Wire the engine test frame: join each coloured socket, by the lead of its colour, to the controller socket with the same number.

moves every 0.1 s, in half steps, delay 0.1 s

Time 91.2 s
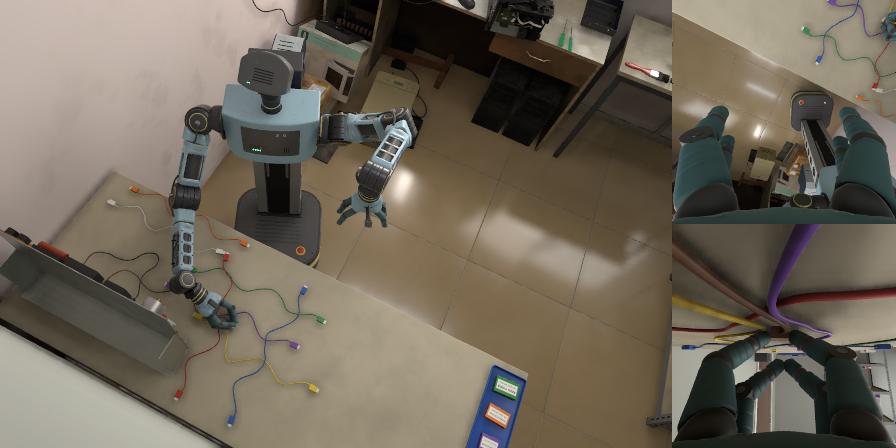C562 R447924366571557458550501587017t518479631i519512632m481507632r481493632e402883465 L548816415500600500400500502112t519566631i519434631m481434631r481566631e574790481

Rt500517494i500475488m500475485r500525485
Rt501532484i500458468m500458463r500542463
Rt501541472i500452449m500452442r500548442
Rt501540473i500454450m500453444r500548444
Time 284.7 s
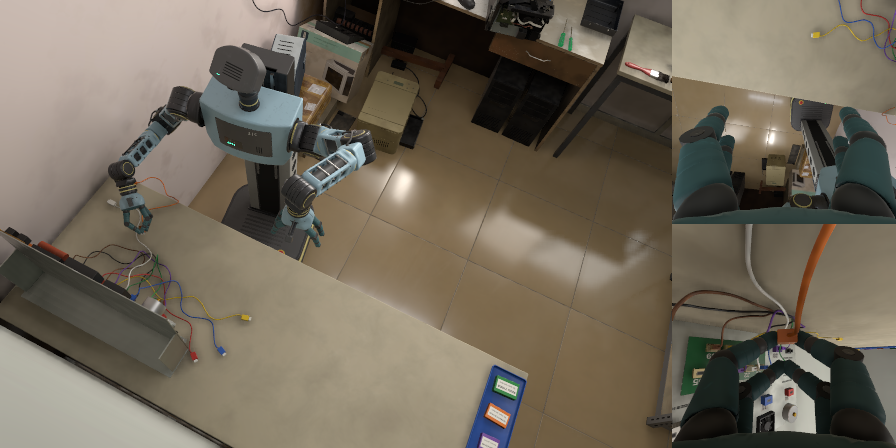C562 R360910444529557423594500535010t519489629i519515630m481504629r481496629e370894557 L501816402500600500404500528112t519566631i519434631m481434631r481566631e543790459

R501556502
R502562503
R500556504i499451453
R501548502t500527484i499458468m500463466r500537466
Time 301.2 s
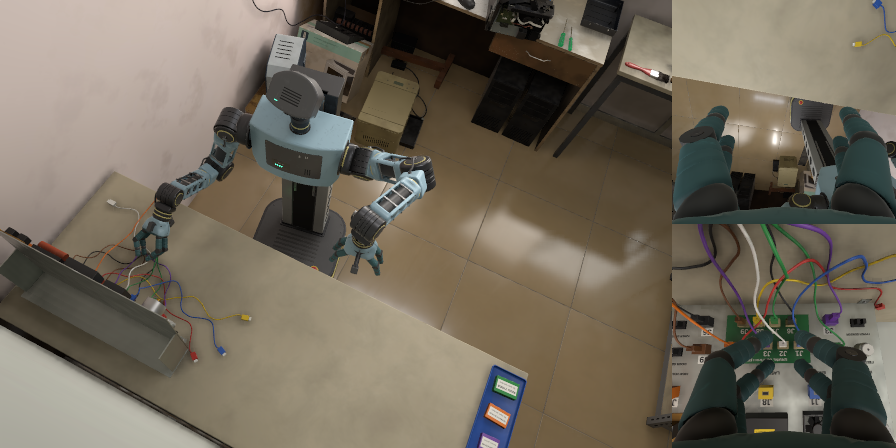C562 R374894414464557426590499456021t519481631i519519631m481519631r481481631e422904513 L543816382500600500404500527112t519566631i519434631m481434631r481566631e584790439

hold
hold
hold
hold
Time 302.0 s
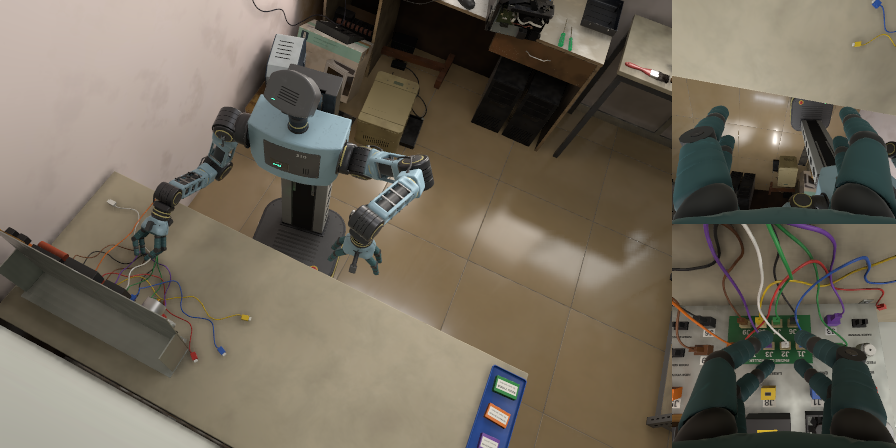C562 R373894415464557426590499456021t519481631i519519631m481519631r481481631e422904513 L542816382500600500404500527112t519566631i519434631m481434631r481566631e584790439

R415520598505504497500e484490557
R400524616507504496500e484486562
R395524624508506498500e484484557
R396524628508504498500e484480557
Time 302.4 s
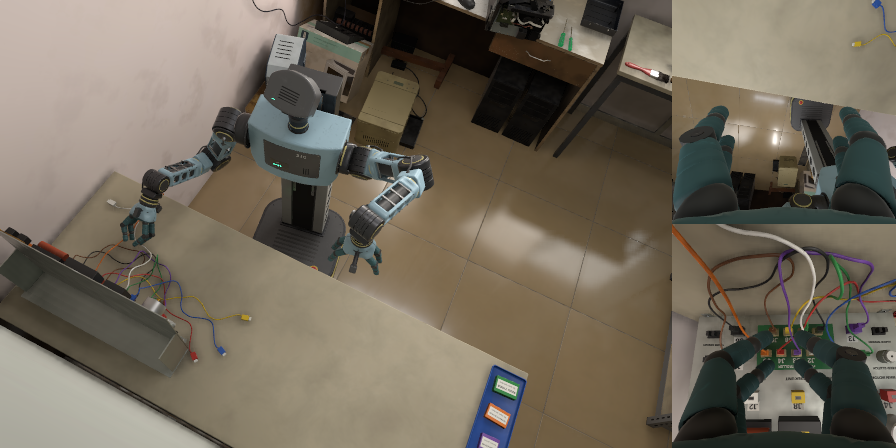C562 R359898431464560428589499455021t519481631i519519631m481519631r481481631e419902522 L542816382500600500404500527112t519566631i519434631m481434631r481566631e584790439

R405526632510504497500e487478558
R436530642510498497500e507480565
R473534651510492497500e531482575
R523538650510486497500e562484582
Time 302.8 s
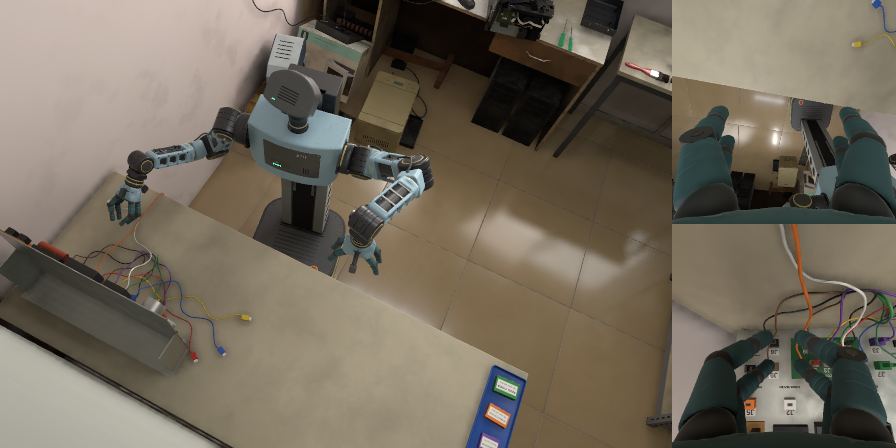C562 R344903453465564431589500454021t519481631i519519631m481519631r481481631e417899532 L542816382500600500404500527112t519566631i519434631m481434631r481566631e584790439

R559538646510482497500e585482581
R585538638510478497500e602478575
R595536632510476497500e609472567
R598536628510476497500e609466558
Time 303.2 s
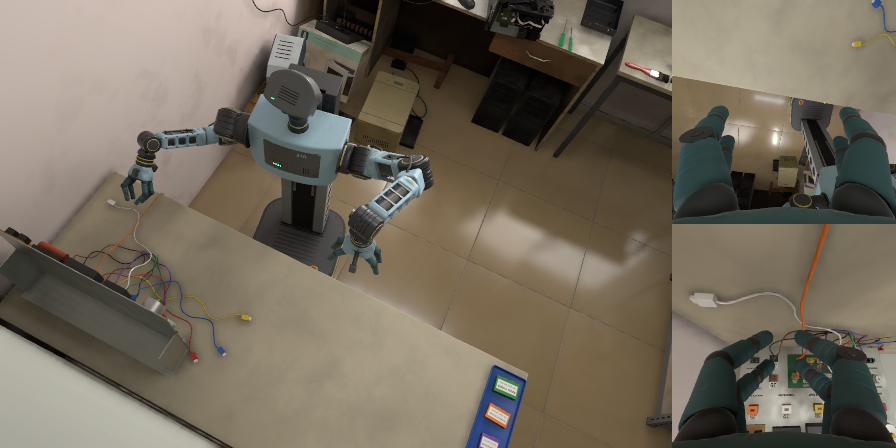C562 R352909478473568432593500464021t519481631i519519631m481519631r481481631e430896546 L542816382500600500404500527112t519566631i519434631m481434631r481566631e584790439

R594534621507476496500e600462547
R578530601507480496500e581466534
R560522574505484497500
R536514544
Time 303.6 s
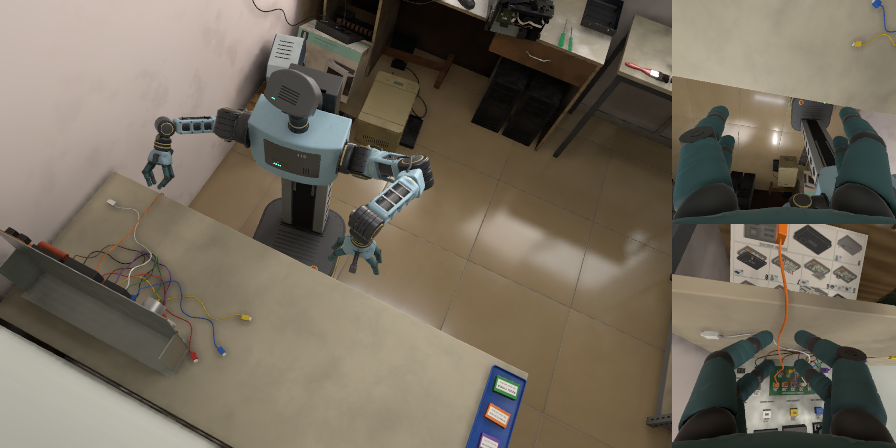C562 R367915497482571432597501476021t519481631i519519631m481519631r481481631e447890555 L542816382500600500404500527112t519566631i519434631m481434631r481566631e584790439

hold
hold
hold
hold
R496516493503504498500i500501500m500499499
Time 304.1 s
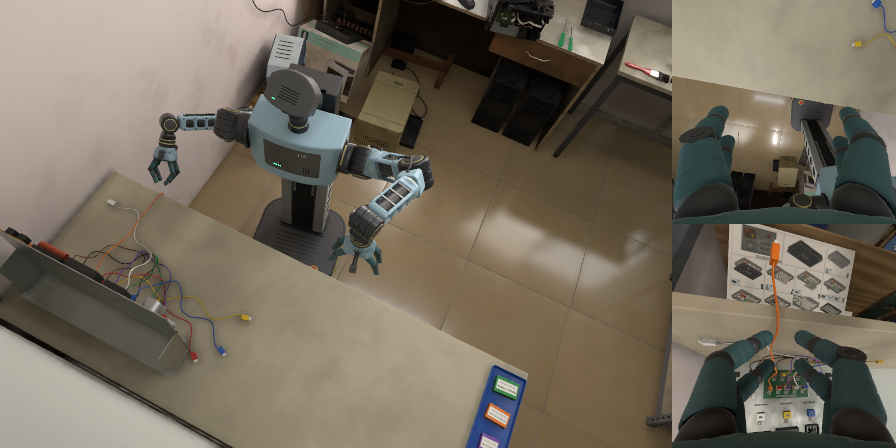C562 R370916501485572432598500479021t519481631i519519631m481519631r481481631e451888557 L542816382500600500404500527112t519566631i519434631m481434631r481566631e584790439

R492530486505510497500t500504499i500495499m500493498r500506498
R487544477507514496500t500502500i500498501m500498500r500502500
R486548476508516498500t500505498i500493498m500492498r500508498
R488546479508514498500t500499501i500501501m500502501r500499501
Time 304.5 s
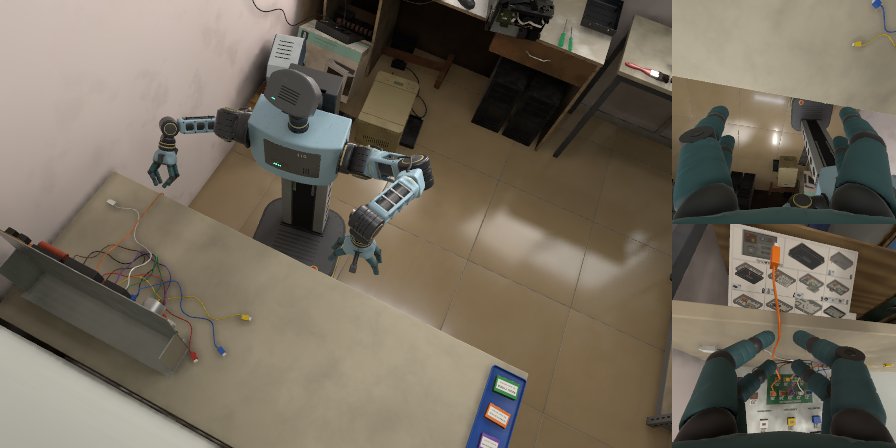C562 R369920499483574435597499475017t519484631i519516630m481515630r481484630e451889555 L542816382500600500404500527112t519566631i519434631m481434631r481566631e584790439

R490542483506512499500t500499501
R492534486503508498500t500498501
R494528490502506499500
R496518493
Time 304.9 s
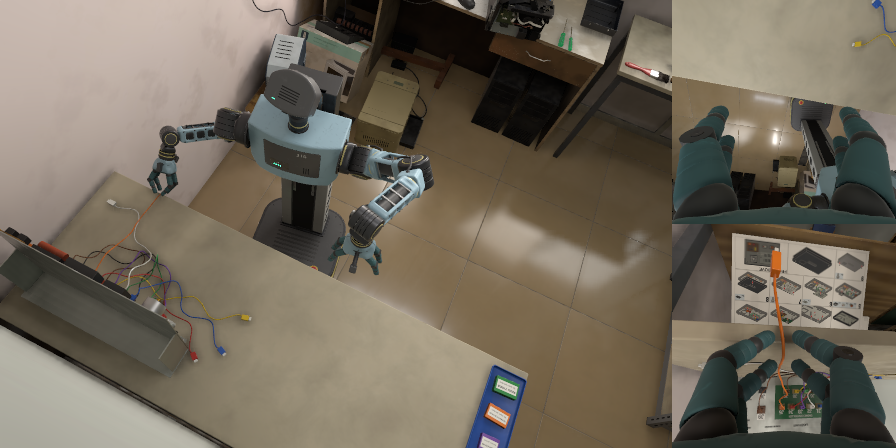C562 R367928496479576439595499468017t519483631i519517631m481516631r481484631e450892553 L542816382500600500404500527112t519566631i519434631m481434631r481566631e584790439

R499510498
hold
Rt500505500i500494500m500495500r500505500
hold
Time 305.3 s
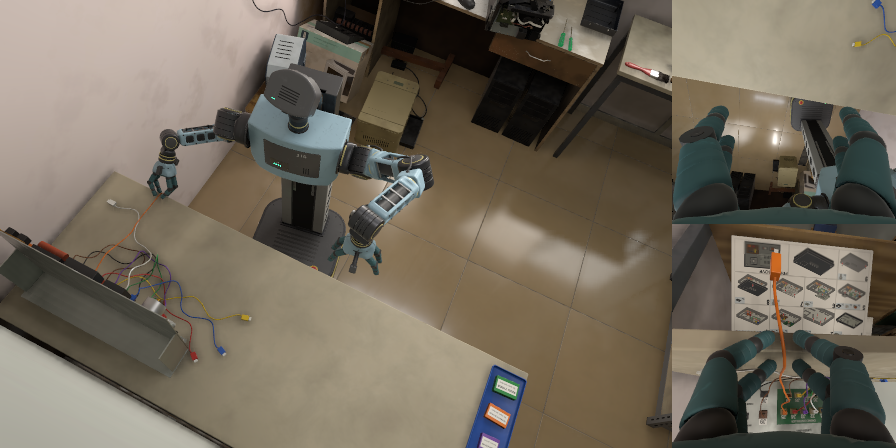C562 R366930495479577439594499466018t519483631i519517631m481517631r481484631e450892552 L542816382500600500404500527112t519566631i519434631m481434631r481566631e584790439

Rt500505500i500494500m500494500r500505500
Rt500505500i500494500m500494500r500505500
Rt500505500i500494500m500495500r500505500
Rt500505500i500494500m500494500r500505500
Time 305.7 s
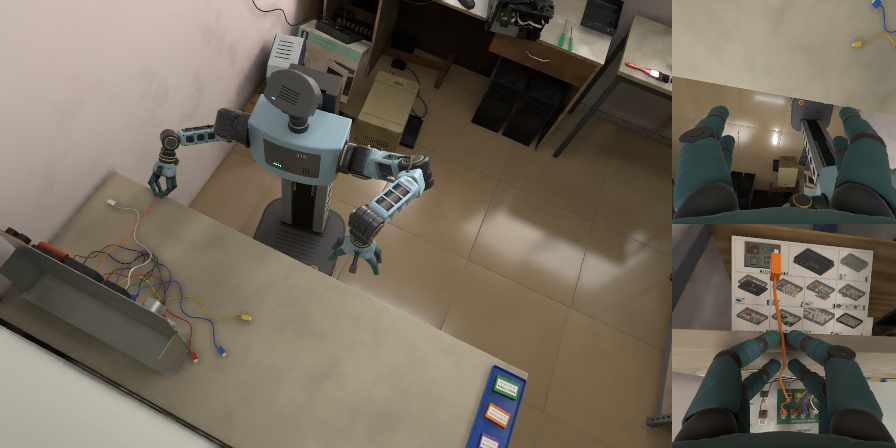C562 R366930495479577439594499466005t519489631i519510631m481511631r481489631e450892552 L542816382500600500404500527112t519566631i519434631m481434631r481566631e584790439

Rt500506500i500494500m500494500r500505500
R498500501t500507499i500493499m500494499r500506499
R497500499t500503499i500497499m500492499r500507499
Rt500505498i500494497m500494498r500505498
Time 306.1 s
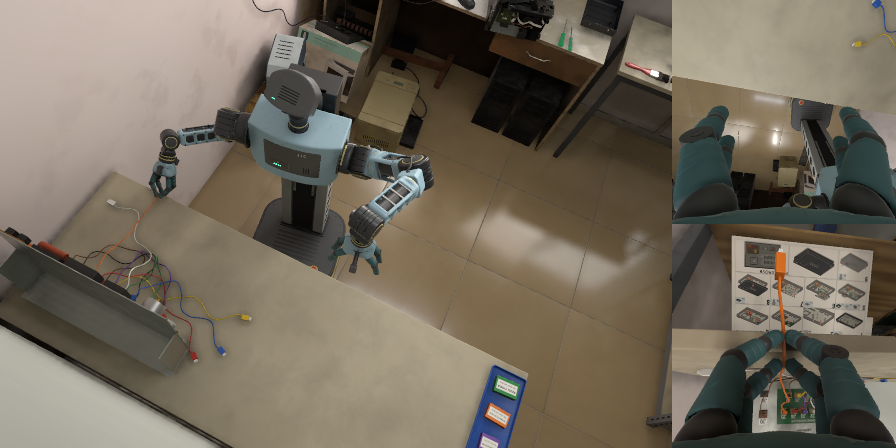C562 R366930495479577439594499466000t518492633i519508633m481508633r481491632e450892552 L542816382500600500404500527112t519566631i519434631m481434631r481566631e584790439

Rt500511495i500485493m500486493r500514493
Rt500516492i500477488m500478488r500522488
Rt500519490i500472484m500473484r500527485
R499500498
R499498498
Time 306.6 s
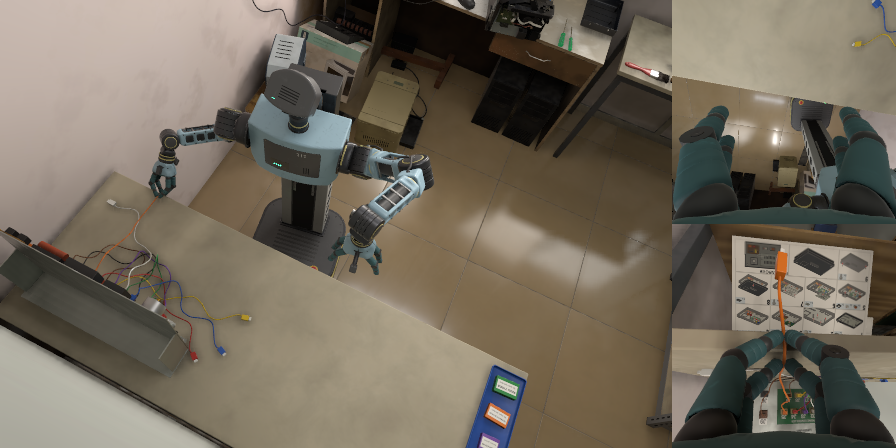C562 R366930495479577439594499466000t518492632i519508633m481508633r481491633e450892552 L542816382500600500404500527112t519566631i519434631m481434631r481566631e584790439

R500482500
R501462502500498500500
R501438506500494500500e487492514
R502422508500488500500t500515493i500479489m500480489r500520490
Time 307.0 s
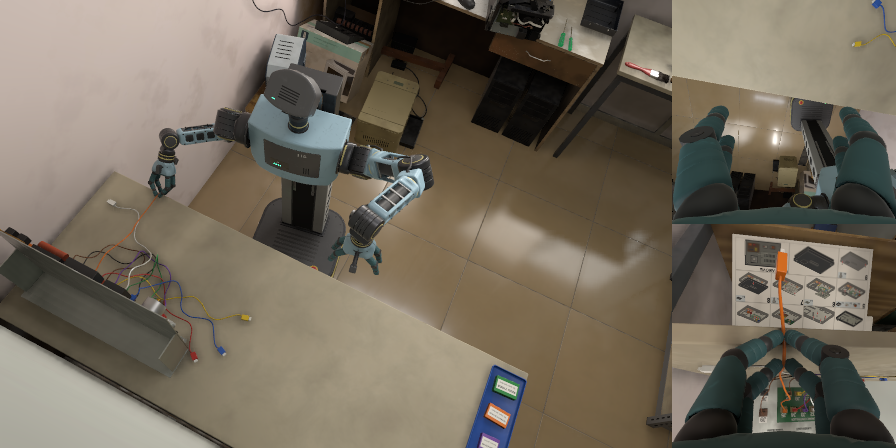C562 R366927495479577439594499466000t518492632i519508633m481508633r481491633e450892552 L542816382500600500404500527112t519566631i519434631m481434631r481566631e584790439

R499410507498478501500t500513494i500481491m500482491r500518491
R498402508496468500500t500515493i500478489m500480489r500520490
R495398507496460500500t500516492i500476488m500477488r500522488
R495398507496458500500t500518491i500474486m500475486r500524487
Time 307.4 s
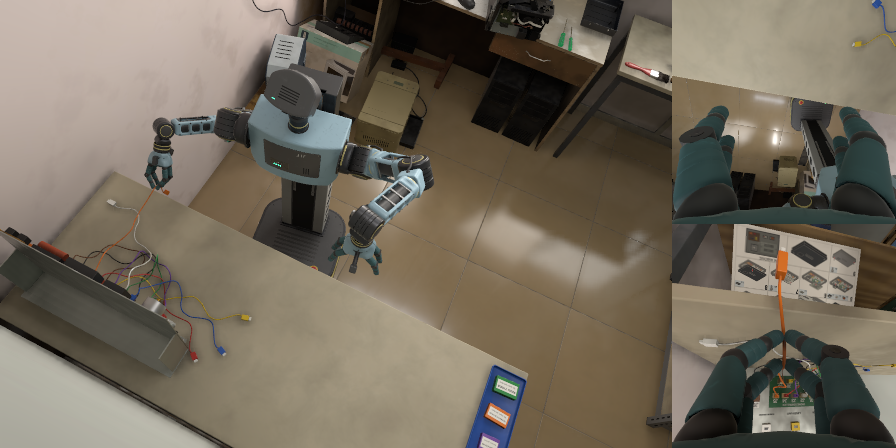C562 R366913496485576437597500476000t518492632i519508633m481508633r481491633e444889557 L542816382500600500404500527112t519566631i519434631m481434631r481566631e584790439

R494412506496462500500t500519490i500472484m500473484r500526485
R496428505496470500500
R498456504
R499478503
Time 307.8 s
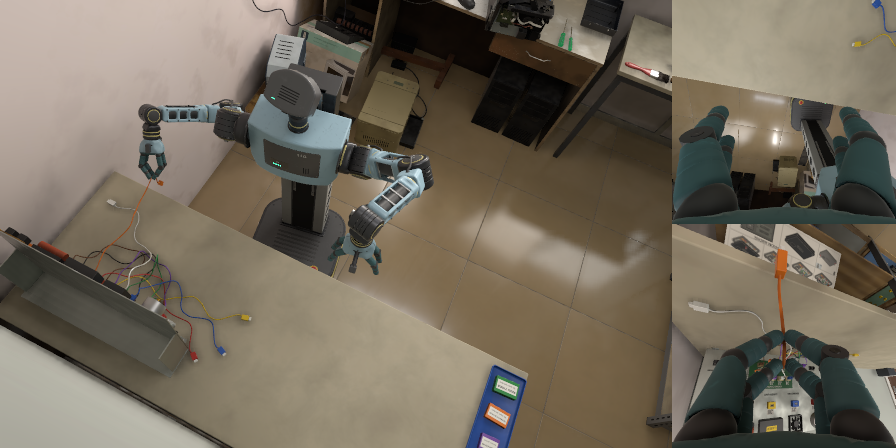C562 R365898497499575434600500498000t518492632i519508633m481508633r481491633e431885561 L542816382500600500404500527112t519566631i519434631m481434631r481566631e584790439

hold
hold
hold
R480498493498506501500
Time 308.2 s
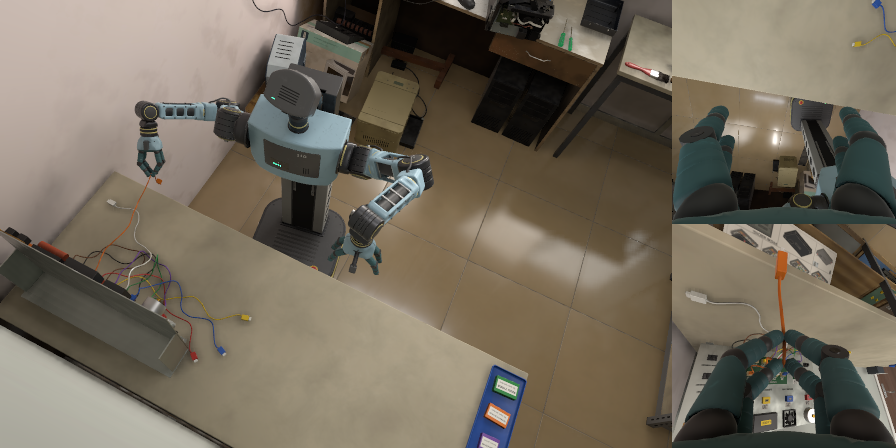C562 R365895497502575433600499502000t518492632i519508633m481508633r481491633e429884561 L542816382500600500404500527112t519566631i519434631m481434631r481566631e584790439

R459498484498514501500
R437498474498522501500
R424500467500528500500
R420500467500530500500
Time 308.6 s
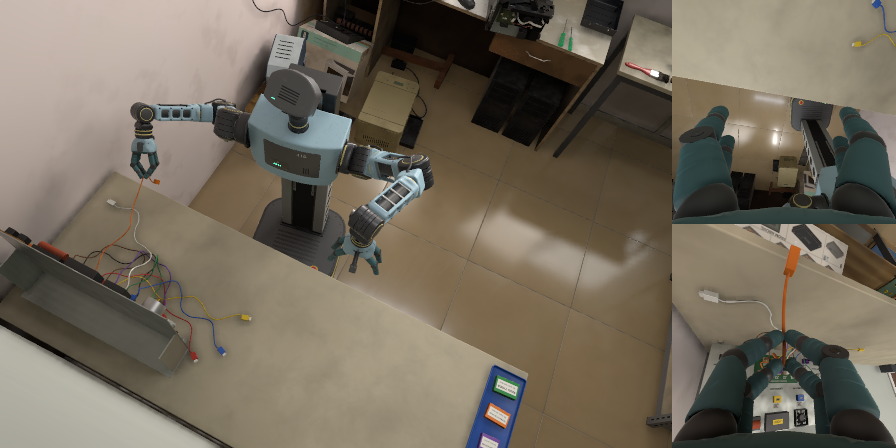C562 R358895494496574433600499494000t518492632i519508633m481508633r481491633e425884560 L542816382500600500404500527112t519566631i519434631m481434631r481566631e584790439

R419502470501528502500
R423504474499526503500
R430506478499522503500
R438510480498520501500
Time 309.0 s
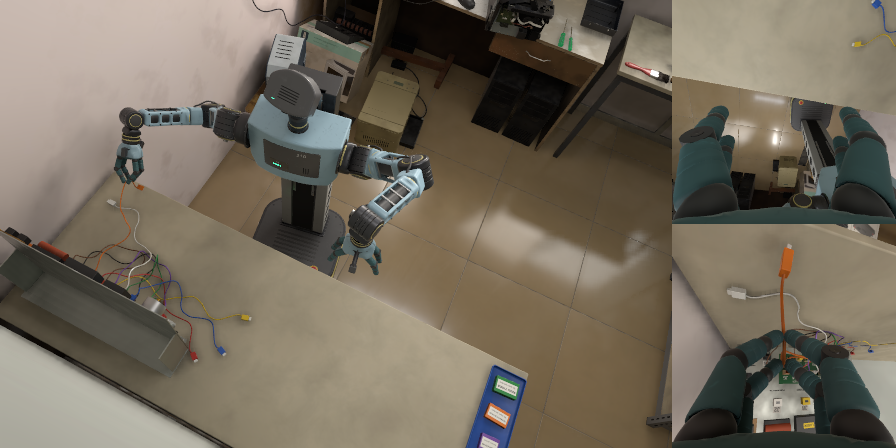C562 R344896488486574435598499478000t518492632i519508633m481508633r481491633e416884556 L542816382500600500404500527112t519566631i519434631m481434631r481566631e584790439

R449516483500516500500
R473522485501508502500
R499526489501502502500
R521526488499496503500
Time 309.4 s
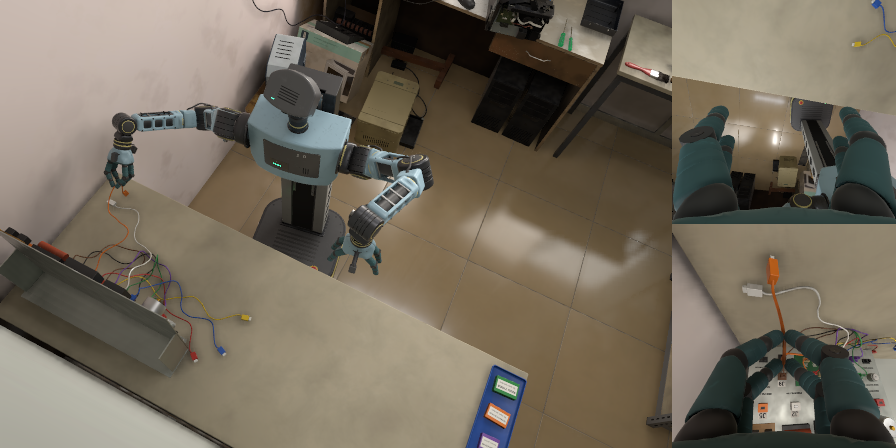C562 R336899485481574436596499471000t518492632i519508633m481508633r481491633e411883553 L542816382500600500404500527112t519566631i519434631m481434631r481566631e584790439

R534522487500492500500
R540522486500488500500
R544522484500486500500
R544526484500484500500
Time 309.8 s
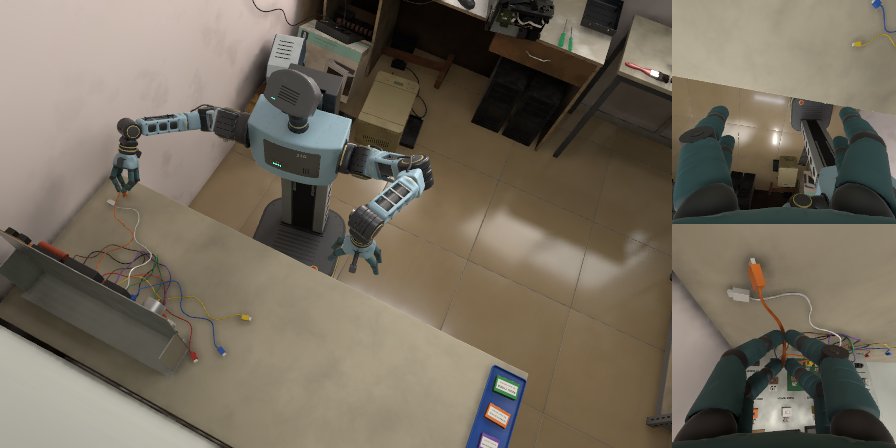C562 R342903482484574435597500476000t518492632i519508633m481508633r481491633e414885553 L542816382500600500404500527112t519566631i519434631m481434631r481566631e584790439

R547528485500484500500
R547532485500484500500
R545536486500484500500
R543540487500486500500
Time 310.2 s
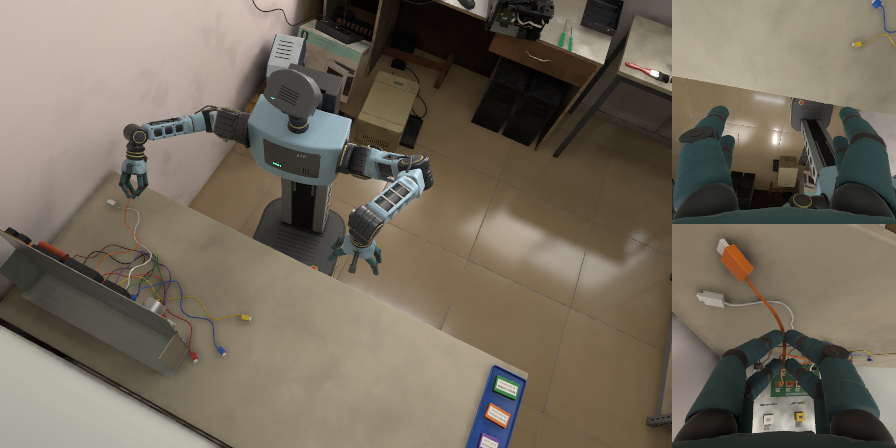C562 R349908480489574434599500485000t518492632i519508633m481508633r481491633e418887554 L542816382500600500404500527112t519566631i519434631m481434631r481566631e584790439

R539542487500486500500
R535544489500488500500
R534544490499488498500
R530542492499490498500
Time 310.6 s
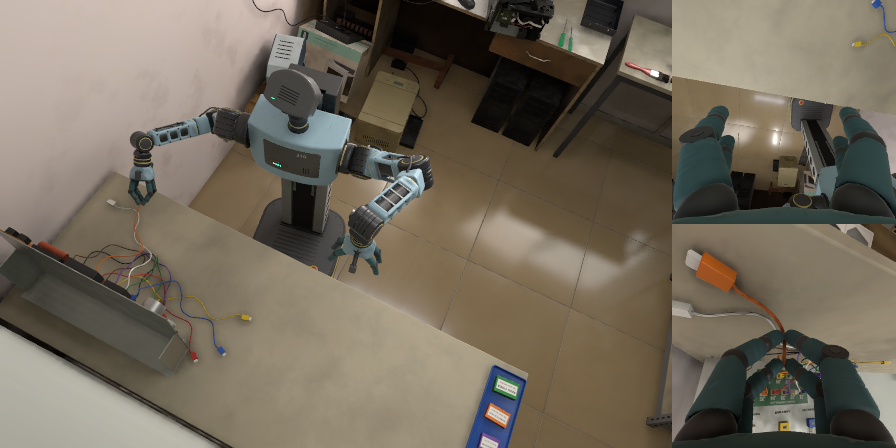C562 R356916477495574433600500492000t518492632i519508633m481508633r481491633e422888554 L542816382500600500404500527112t519566631i519434631m481434631r481566631e584790439

R527538491500492500500i500473485m500474485
R518526495t500511493i500482490m500483490r500517490
R511512499500498500500t500497497i500500496m500501496r500500496
Rt500487499i500513499m500513499r500488499
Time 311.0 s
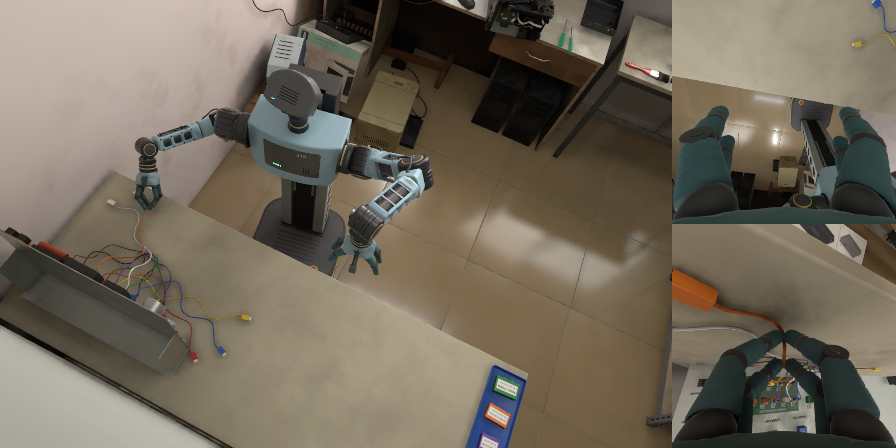C562 R360922476498574433600500497000t518491632i519508632m481508632r481491632e425889554 L542816382500600500404500527112t519566631i519434631m481434631r481566631e584790439

Rt500485500i500516500m500515500r500486500
Ri500515500m500514500r500487500
Rt500496500i500507500m500506500r500494500
Ri500502500
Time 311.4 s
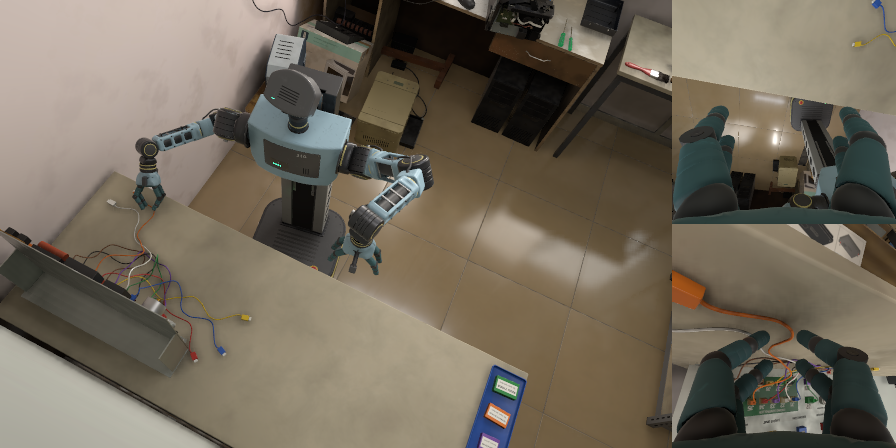C562 R360922476498574433600500497029t518477631i519522631m481522631r481478631e425889554 L542816382500600500404500527112t519566631i519434631m481434631r481566631e584790439

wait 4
R501496502
R501478502
R499458503498504501500
R494436506496518500500
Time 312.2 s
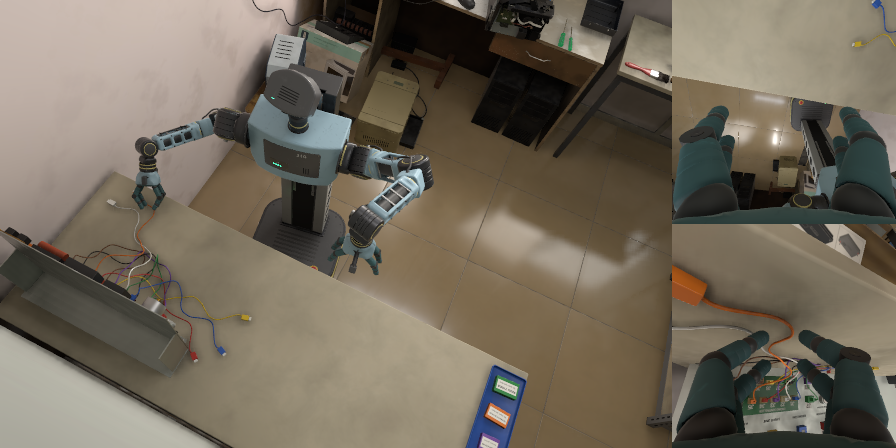C562 R360920476498574433600500497030t518477631i519523631m481523631r481477631e425889554 L542816382500600500404500527112t519566631i519434631m481434631r481566631e584790439

R490426510492532502500
R490432510491538500500
R491448508492534502500e525510495
R493470504494522501500
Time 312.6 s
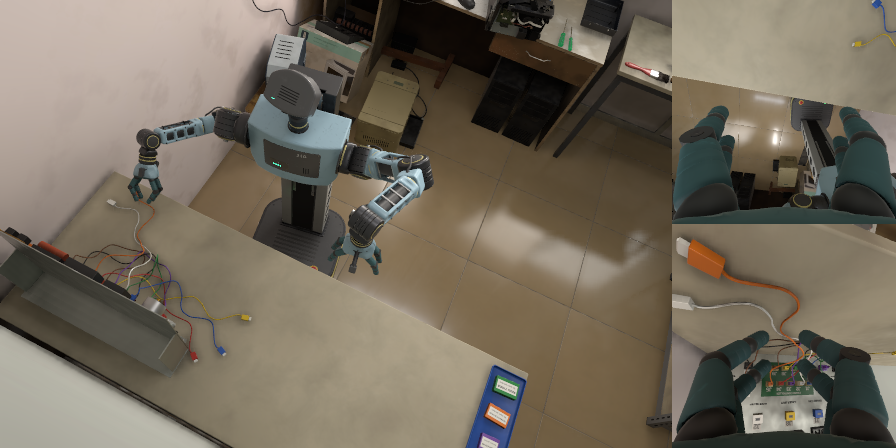C562 R358909477486572432598500480030t518477631i519523631m481523631r481477631e427889555 L542816382500600500404500527112t519566631i519434631m481434631r481566631e584790439

hold
hold
R501500502
R502500503500500500500
hold
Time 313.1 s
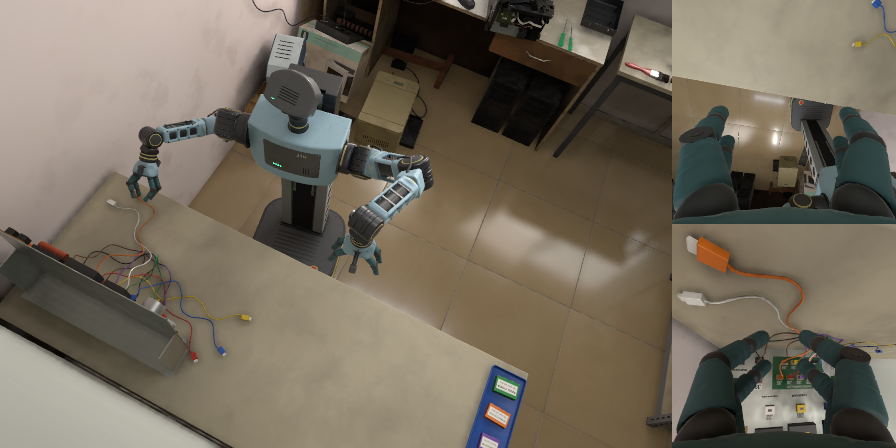C562 R357906477481570432596500473030t518477631i519523631m481523631r481477631e429890555 L542816382500600500404500527112t519566631i519434631m481434631r481566631e584790439

hold
R505498476500510500500t500498500i500502500m500502500r500498500
R507496448498520501500
R513496405497536502500e495532455
R518494373495548503500e488548426
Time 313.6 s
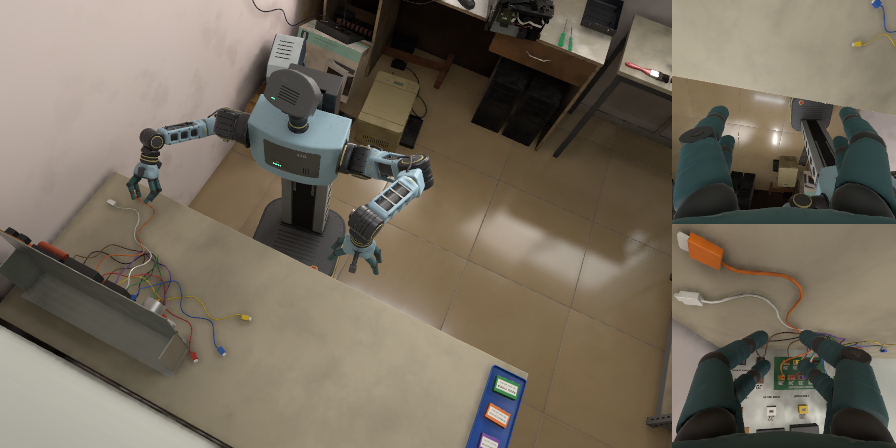C562 R358906474478570433595500468032t518476631i519524631m481524631r481476631e429891554 L542816382500600500404500527112t519566631i519434631m481434631r481566631e584790439

R520492349496556505500e483560393
R523488338494562506500e482562363
R525486337494564506500e489556338
R535484347492566507500
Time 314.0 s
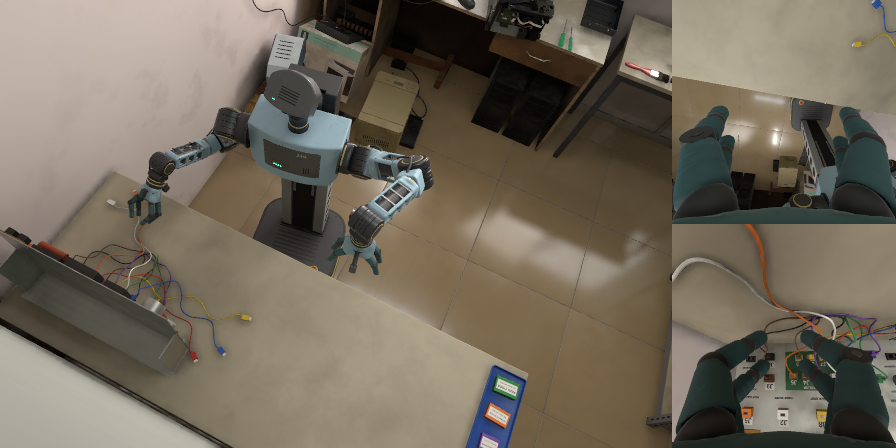C562 R360906451457569441581501442034t518475631i519525631m481525631r481475631e427900538 L542816382500600500404500527112t519566631i519434631m481434631r481566631e584790439

R562484391494568506500
R590484447495570507500
R597486517495570507500
R578488569497572506500
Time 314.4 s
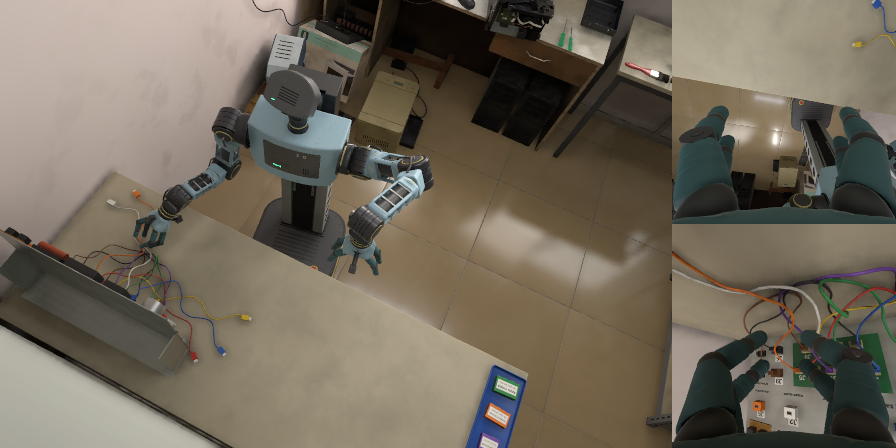C562 R369904431436566461552501415034t518475631i519525631m481525631r481475631e432906514 L542816382500600500404500527112t519566631i519434631m481434631r481566631e584790439

R525496605497572502500
R472504621500572500500
R433508630501572497500
R415510633501574497500
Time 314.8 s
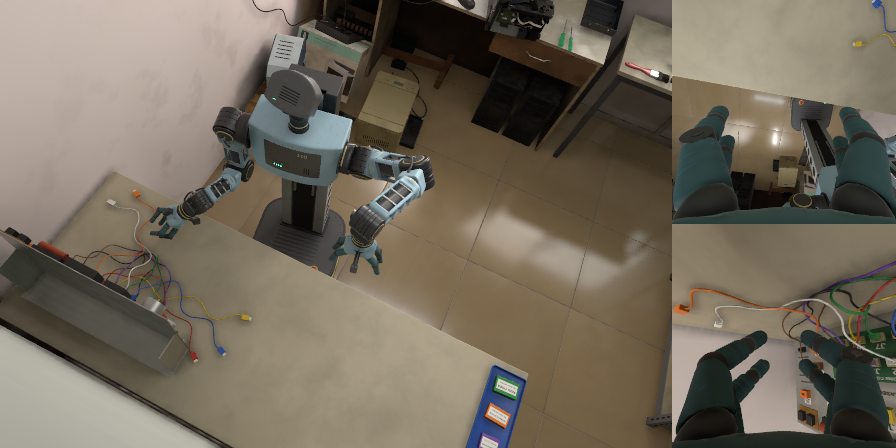C562 R376903446423563488514499401034t518475631i519525631m481525631r481475631e443907513 L543816382500600500404500527112t519566631i519434631m481434631r481566631e584790439

R409510636501574497500
R408510637501574497500
R408510635502572496500
R414508629502568496500e454496459
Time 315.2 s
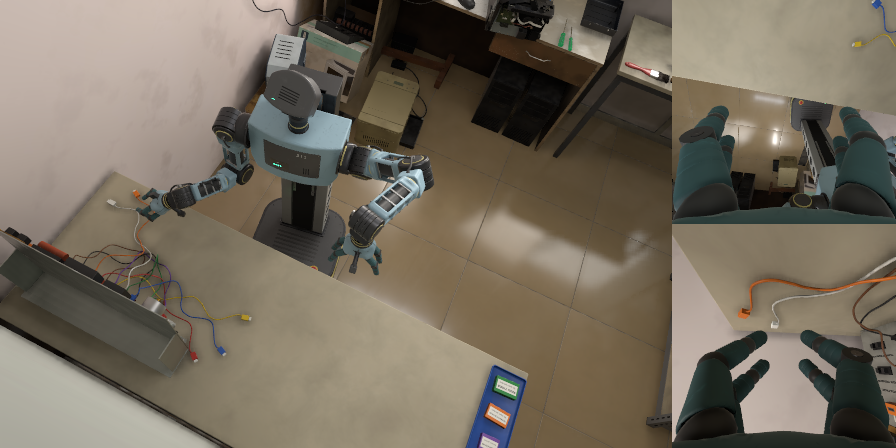C562 R361904468426565520472499404034t518475631i519525631m481525631r481475631e441907510 L542816382500600500404500527112t519566631i519434631m481434631r481566631e584790439

R429506607501558497500e464494453
R448506582501544497500e473494460
R469502550
hold
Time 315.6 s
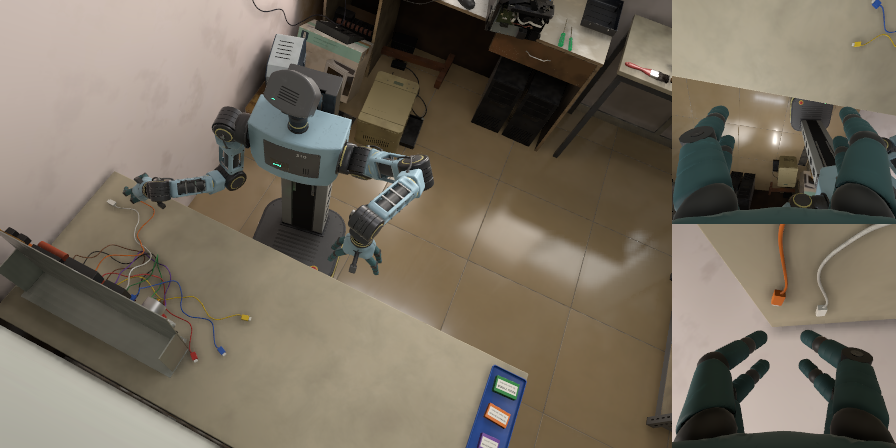C562 R349905486439566544441500419034t518475631i519525631m481525631r481475631e435906503 L542816382500600500404500527112t519566631i519434631m481434631r481566631e584790439

R495500512500504500500
hold
hold
hold
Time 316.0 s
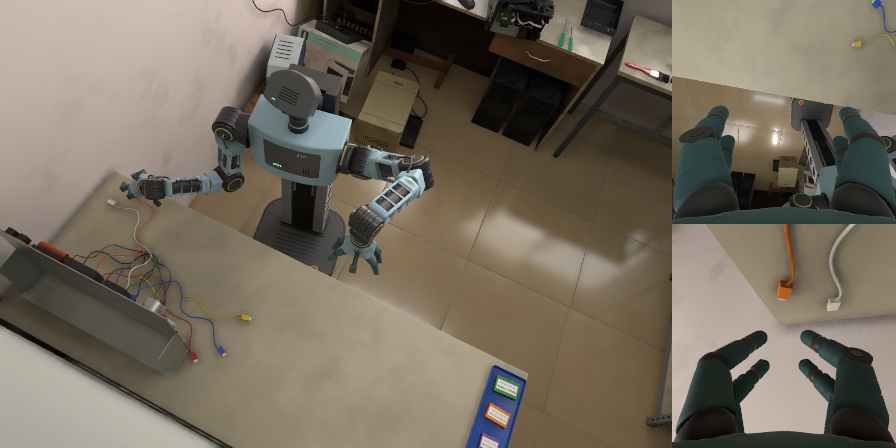C562 R347906489442566548437500423034t518475631i519525631m481525631r481475631e434906502 L542816382500600500404500527112t519566631i519434631m481434631r481566631e584790439

R497514502504506502500
R493530504506514506500
R488554507509524508500
R485568511510530510500
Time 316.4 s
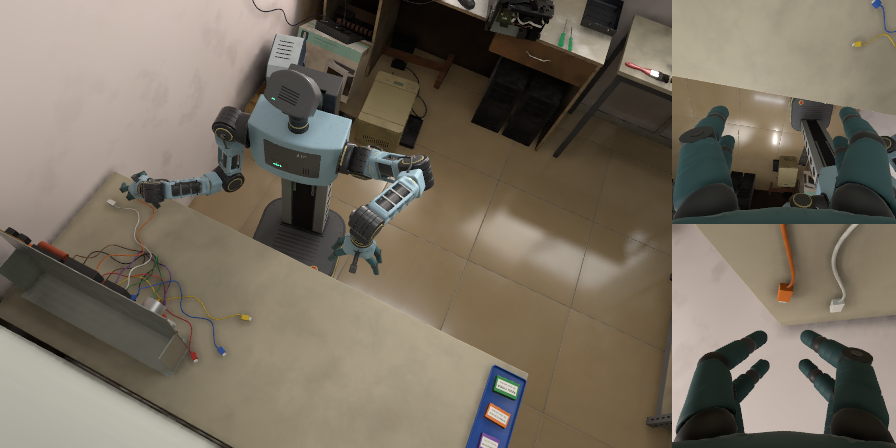C562 R346908490443564552433500426034t518475631i519525631m481525631r481475631e434906502 L542816382500600500404500527112t519566631i519434631m481434631r481566631e584790439

R485574511509528508500
R486568512507522508500t500505500i500495500m500495500r500505500
R489556513503514505500
R493542511t500505500i500495500m500495500r500505500
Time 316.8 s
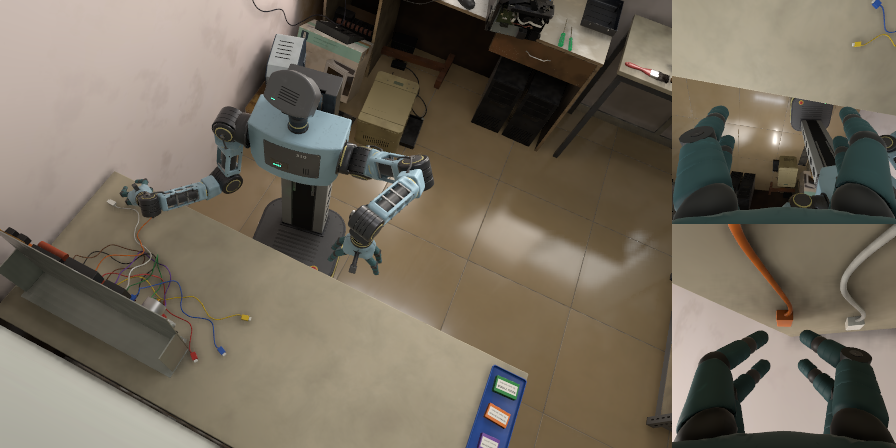C562 R343920492449557564422500437029t518478631i519523631m481523631r481477631e433905500 L542816382500600500404500527112t519566631i519434631m481434631r481566631e584790439

R495524507500502500500t500505500i500495500m500495500r500505500
Rt500505500i500495500m500495500r500505500
Rt500505500i500495500m500495500r500505500
Rt500505500i500494500m500495500r500505500
